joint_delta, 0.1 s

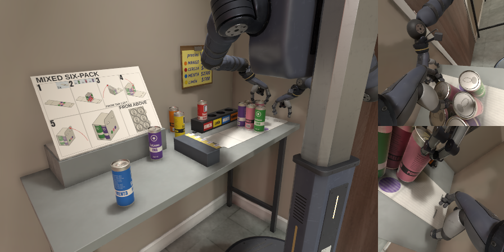R joints -14 33 6 105 35 -54 -16, 435 -381 857, 4 -13 -99, 96 28 0, 68, tips 15 5 124, 23 88 125, 6 88 125, -10 40 66, -21 39 59. L joints 64 -14 -84 49 95 -62 -64, 451 -224 947, 0 0 -100, 44 90 0, 45, tips 15 -16 124, 24 -75 126, 6 -77 126, -10 -43 56, -22 -41 51. Torso joints 832. Base. Camera -522 621 1254, 86 -38 -33, -41 -91 -3

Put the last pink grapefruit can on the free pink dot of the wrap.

R499500501500501501500501t500500500i500500500m500500500r500500500l500500500 L492505501495499501488485t501476495i498511498m500513496r500500500l500500500 B500500500
